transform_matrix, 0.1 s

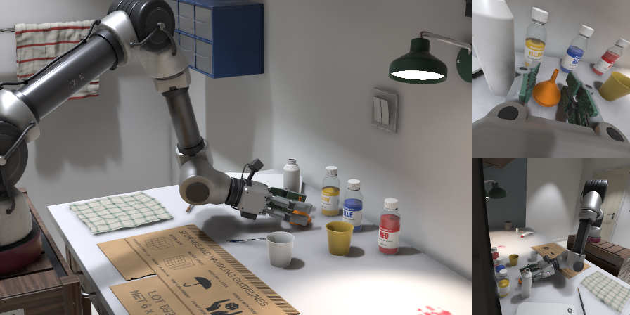R 953 16 39, 91 -29 -30, -31 -95 1, 51. Camera 150 -1327 667, 41 86 -31, 90 -43 -1
matrix: 0.292 -0.307 0.906 0.953 -0.086 -0.952 -0.295 0.016 0.952 0.008 -0.305 0.039; gripper: 0.051

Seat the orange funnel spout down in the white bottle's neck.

matrix: 0.306 -0.242 0.921 0.946 0.102 -0.953 -0.284 0.017 0.947 0.181 -0.267 0.068; gripper: 0.048
